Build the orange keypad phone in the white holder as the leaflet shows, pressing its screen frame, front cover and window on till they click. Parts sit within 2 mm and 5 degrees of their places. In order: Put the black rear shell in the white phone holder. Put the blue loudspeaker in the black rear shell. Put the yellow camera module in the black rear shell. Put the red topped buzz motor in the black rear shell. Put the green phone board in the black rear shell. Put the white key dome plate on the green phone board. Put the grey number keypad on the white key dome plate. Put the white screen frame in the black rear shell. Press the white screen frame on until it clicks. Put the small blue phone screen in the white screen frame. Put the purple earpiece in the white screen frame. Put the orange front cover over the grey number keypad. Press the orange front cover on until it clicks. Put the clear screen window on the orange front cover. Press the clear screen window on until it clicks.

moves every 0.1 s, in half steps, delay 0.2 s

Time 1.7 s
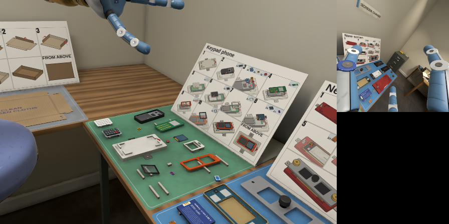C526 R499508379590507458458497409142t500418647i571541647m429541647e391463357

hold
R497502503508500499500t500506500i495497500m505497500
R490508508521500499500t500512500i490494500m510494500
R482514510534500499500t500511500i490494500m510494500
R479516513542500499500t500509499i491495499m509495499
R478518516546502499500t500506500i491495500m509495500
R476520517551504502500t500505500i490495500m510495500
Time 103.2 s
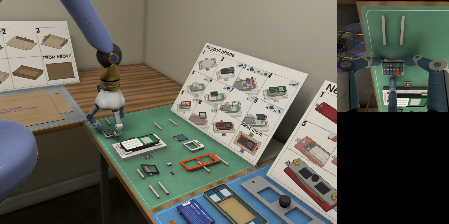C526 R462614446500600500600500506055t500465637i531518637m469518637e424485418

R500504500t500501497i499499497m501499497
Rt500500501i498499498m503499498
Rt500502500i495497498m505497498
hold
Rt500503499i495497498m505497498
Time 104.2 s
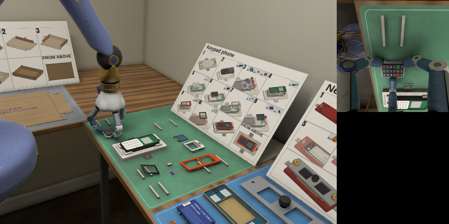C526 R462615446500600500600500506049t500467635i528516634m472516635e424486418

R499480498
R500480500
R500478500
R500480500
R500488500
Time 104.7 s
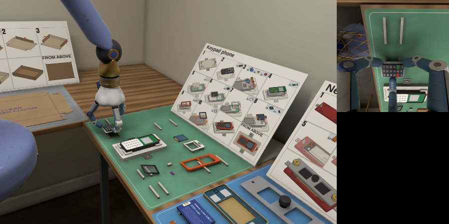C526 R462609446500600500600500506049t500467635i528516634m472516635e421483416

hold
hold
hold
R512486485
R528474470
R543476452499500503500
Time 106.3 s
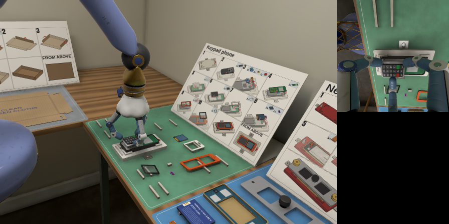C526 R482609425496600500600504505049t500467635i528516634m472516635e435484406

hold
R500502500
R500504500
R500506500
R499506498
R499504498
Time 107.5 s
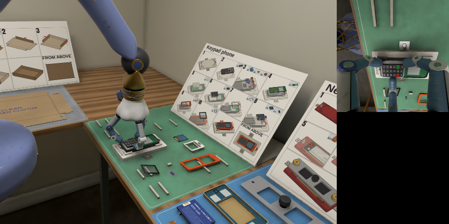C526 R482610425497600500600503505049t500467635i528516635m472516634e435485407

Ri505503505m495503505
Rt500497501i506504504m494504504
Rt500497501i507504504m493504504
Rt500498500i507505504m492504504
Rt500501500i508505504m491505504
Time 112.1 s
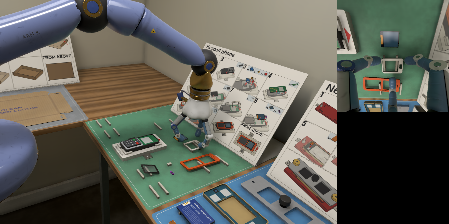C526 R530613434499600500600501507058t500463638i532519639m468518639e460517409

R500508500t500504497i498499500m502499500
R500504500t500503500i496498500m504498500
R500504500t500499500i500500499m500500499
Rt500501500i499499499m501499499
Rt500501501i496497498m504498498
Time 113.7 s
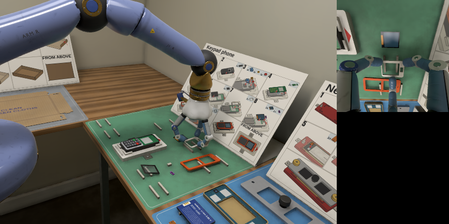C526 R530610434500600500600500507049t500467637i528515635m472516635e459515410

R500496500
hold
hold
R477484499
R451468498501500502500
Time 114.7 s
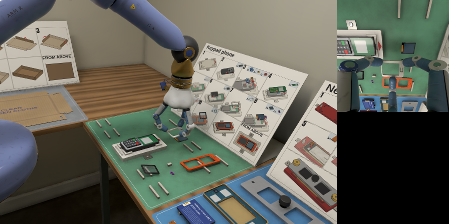C526 R509602433498600500600502506049t500467637i528515635m472516635e445495410

R429522495
R461528496
R485530499
R498520501499500503500
hold
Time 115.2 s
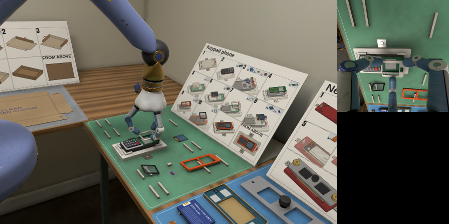C526 R493608432496600500600504505049t500467637i528515635m472516635e440490410

hold
Rt500502499
hold
R500502500
R499506498
R499508498
R500506500
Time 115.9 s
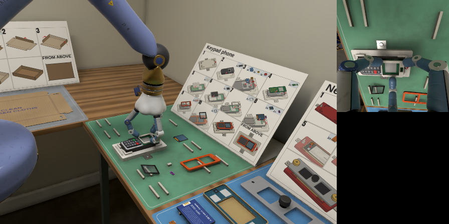C526 R493609432495600499600505505049t500467637i528515635m472516635e441492411

R500504500
hold
hold
Ri498499499m502499499
Rt500500501i499500500m500500501
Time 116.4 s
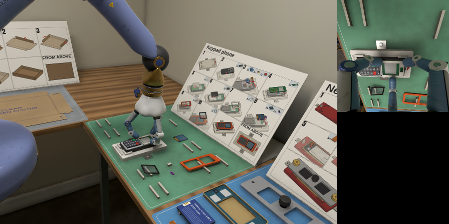C526 R493610432495600499600505505049t500467637i528515635m472516635e441492411

R500502500t500499501i501500501m499500501
Rt500498502i502501503m498501503
Rt500497503i503502504m497502504
Rt500495505i503502505m497502505
Rt500497503i504502505m496502505
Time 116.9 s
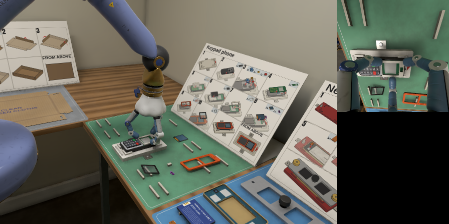C526 R493610432495600499600505505051t500465639i529516637m471516637e441492411

Rt500497502i504503505m496503505
Rt500497500i505503504
Rt500498499i506504504m500500499
R497506499t500499498
R499504498t500500499i507505504
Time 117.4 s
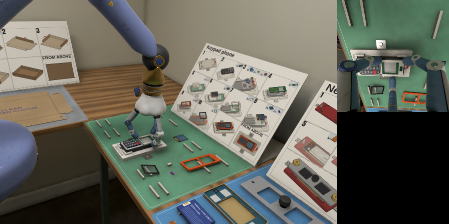C526 R494609432495600500600505505056t500463641i529516639m467519642e441491410

R500502500t500499502i508505504
R500502500
R501502502
R500498500t500499501i499500499m500501500
R500498500i496498497
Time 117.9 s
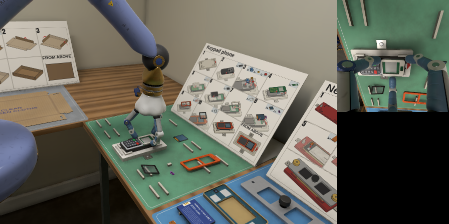C526 R494609432495600499600505505062t500462642i537520643m468518640e441491410

R500494500
R500490500t500504495i496498495m503498494
R500488500t500512490i492496491m508495492
R500488500i490495493m509495493
R500486500m503499497
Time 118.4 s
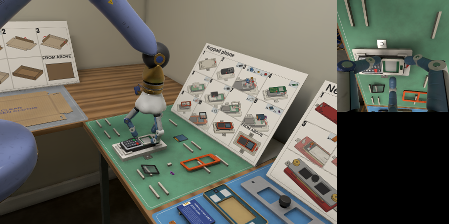C526 R493607432495600499600505505051t500466638i530517637m471516636e440491410

R499484498i498499499m503499499
R499484498t500501500i498499500m502499500
R500488500t500494504i496498498m504497498
Rt500493503i499499500m501499500
Rt500501499
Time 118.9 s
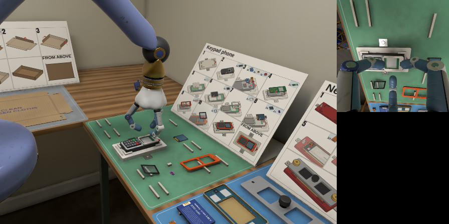C526 R493604432495600499600505505037t500472633i522513633m478513632e438489409

Rt500505497
hold
R499504498500508500500
R501512497499524498500t500501500
R501516497501538496500
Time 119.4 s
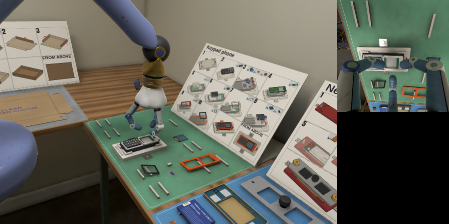C526 R493604432495600499600505503036t500474633i522513633m478513633e438489409

R501516496500550494500
R503516495498552494500
R503518497499548496500
R501520497501536496500
R499516498501518497500
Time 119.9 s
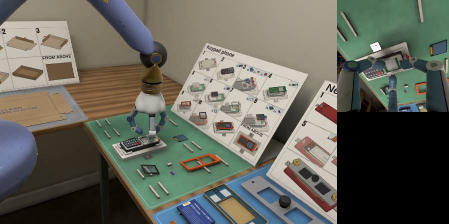C526 R494609431499600500592501461035t500474633i522513633m478513633e437491413

R500512500
R500510500500500500500
R500512500
R498514501
R498518501i500501501
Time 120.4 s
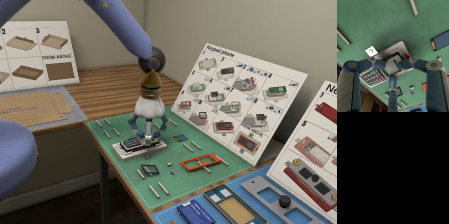C526 R494611431500600500589500454035t500474632i522512632m478512632e438492414

R500520500m499501502
R500520500
hold
R500516500t500501501i497499500m502499501
R500510500t500504500i495497499m505497499
R498506501t500505499i493496497m507496498
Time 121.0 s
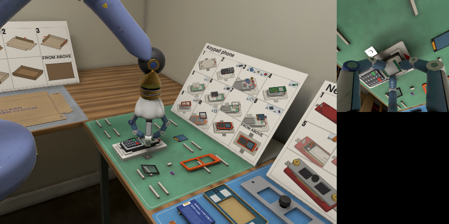C526 R494611431500600501589500454034t500475631i522512631m478512631e438492414

R498502501
R499496498t500501500i497498499m502499500
R500488500t500495503i506504503m494504503
R500482500i507504504
R500478500
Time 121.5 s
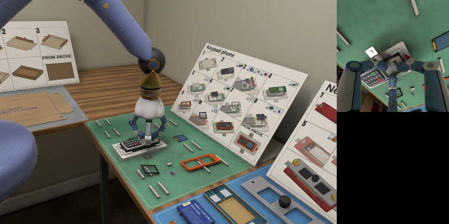C526 R494611431500600500589500454022t500479630i516509629m484509629e437492414

R500478500
R500482500
R500488500
hold
hold
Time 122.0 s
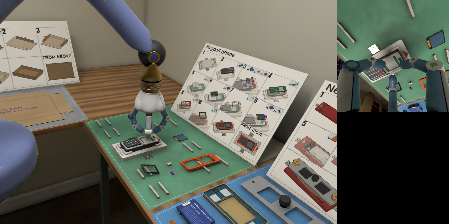C526 R494606431500600500589500454035t500474633i522513632m478513632e436489413

hold
R510500505500484500500t500495500i504503500m496502501
R520498510500464500500
R528498514500448500500
R531498517500438500500i502501500m498501500
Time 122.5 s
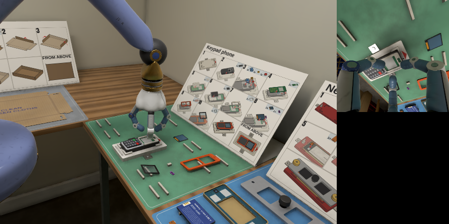C526 R496605432500600500594500466041t500471633i525515632m475514633e437490412

R534498520500428500500
R539496523500420500500
R544498523500416500500e530526496
R546498524502412499500
R544500525502410499500
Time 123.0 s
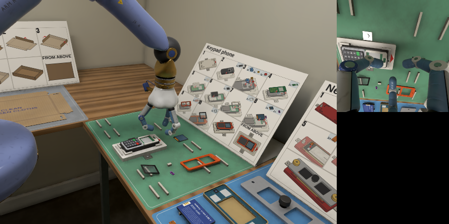C526 R506605437499600499594501533045t500469633i526515633m474515633e445496410

R544504523499412498500
R539510523499416498500
R532514519502420499500
R523520513502426499500
R518524509500432500500
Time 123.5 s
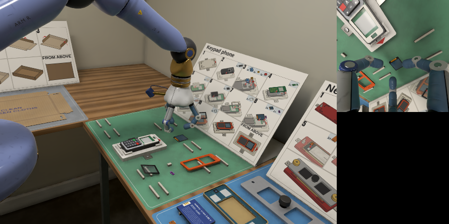C526 R517606444500600499541501591045t500469633i526515633m474515633e455505408

R511522507500442500500
R508518504502456499500
R503510503502476499500
R503504501
hold
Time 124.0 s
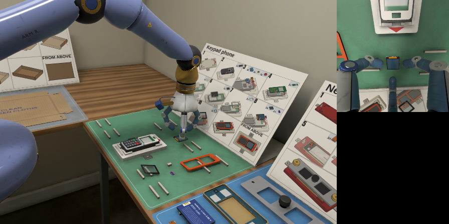C526 R520612445500600500495500600045t500469633i526515633m474515633e459511406

hold
R499504498
R498508501
R498510501
R500510500
R500510500
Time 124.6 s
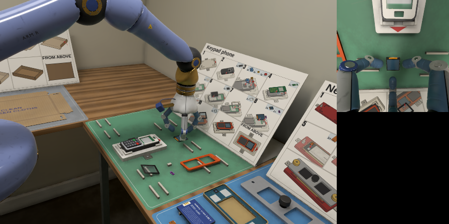C526 R520613445500600500495500600045t500469633i526515633m474515633e459512406

R500510500
R500512500
R499512498
R500510500
R500508500
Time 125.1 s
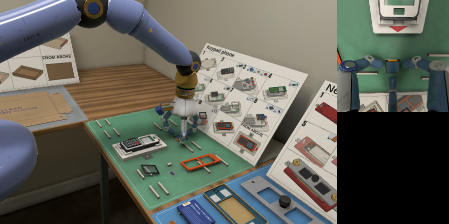C526 R520616445500600500495500600045t500469633i526515633m474515633e460514407

hold
R500504500
Rt500501500i498498500m503499500
Rt500503500i496497500m505498500
R500504500m505497500
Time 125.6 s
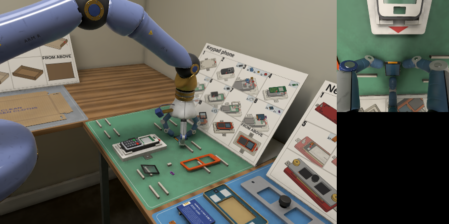C526 R520617445500600500495500600045t500470632i526515633m474515633e460514407

Rt500504501i496498500m504497500
Rt500505501i496498500m503498500
Rt500501500i499500500m501499500
Rt500503498i496498498m504498498
Rt500503498i495497497m505497497
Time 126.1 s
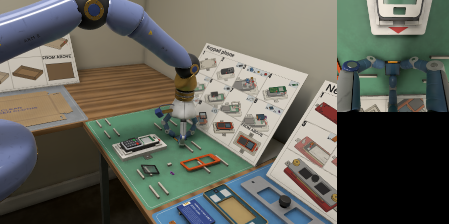C526 R520617445500600500495500600036t500473633i522513633m479512633e460514407

Rt500504498
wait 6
R503498501
R503494501
R502486499
R499482498t500503499i496497499m503498499
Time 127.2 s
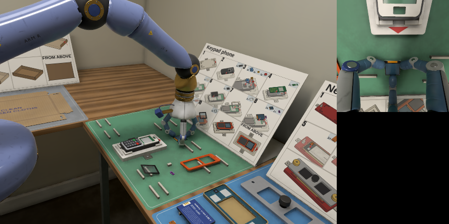C526 R520617445500600500495500600034t500473632i522513632m479512632e460514407

R498480501t500502499i497498499m503499499
R500480500
R500478500i497497498
R500480500
R500488500
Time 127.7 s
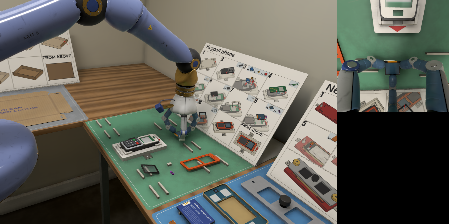C526 R520612445500600500495500600034t500473632i522513633m479512632e459511406

hold
hold
R482484491
R464468481499500498500
R445464468501502497500
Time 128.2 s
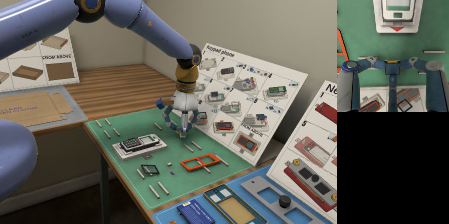C526 R520610445500600500495500600034t500473632i522512633m480512632e458508405

R429474459501502497500t500503499i496497498m503498499
R421486453
R419496454500500500500m504498498
R432510462500502500500t500504498
R451522472500502500500
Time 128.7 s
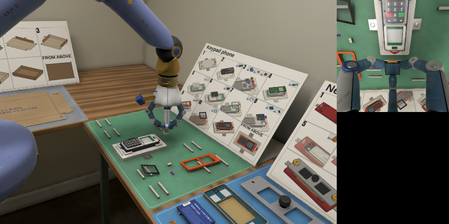C526 R502604435503600501496499600034t500473633i522512633m480512633e446489399

R471528484t500503499m503498499
R489526493i497497498m502498499
R499516498
hold
R501500502
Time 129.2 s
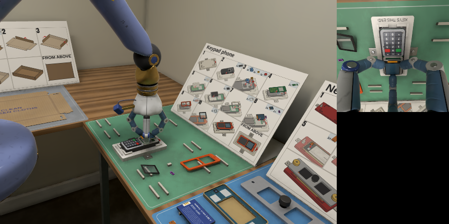C526 R493609430503600501497499600034t500473633i522512633m480512633e445487398

hold
hold
hold
R500502500
R498504501501498497500
R499506503
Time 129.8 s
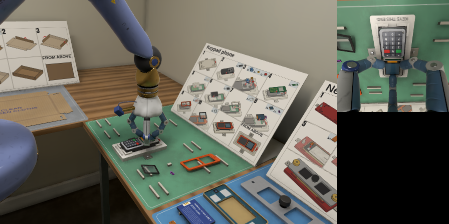C526 R493610430503600501497499600034t500473633i522512632m480512633e445488398

R501504502
R500504500502500499500
hold
hold
Ri497496498m503498498
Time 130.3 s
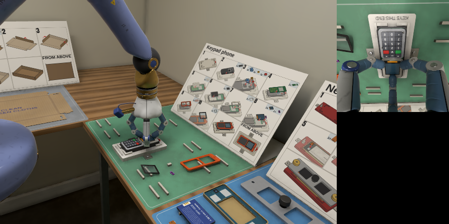C526 R493611431504600503496498600034t500473633i522512632m480512633e445488398

Ri497497498
R500500500t500501500i499499500m501499500
Rt500499500i501500500m499500500
Rt500498500i501501500m499501500
Rt500497500i502501500m498501500
Rt500497500i503502500m497502500
Rt500497500i503502500
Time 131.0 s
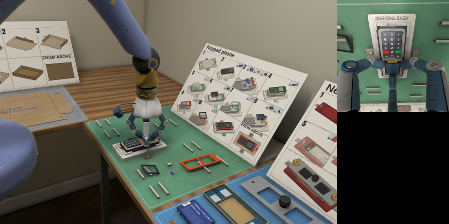C526 R493611431504600503496498600036t500472632i522513632m479512633e445487398

Rt500497500i503502500
hold
Ri502501501
R503498501
R503496501t500499501i501500501m499501500
R500492500t500502500i497498499m502499498
R500486500t500504500i495497498m504498498
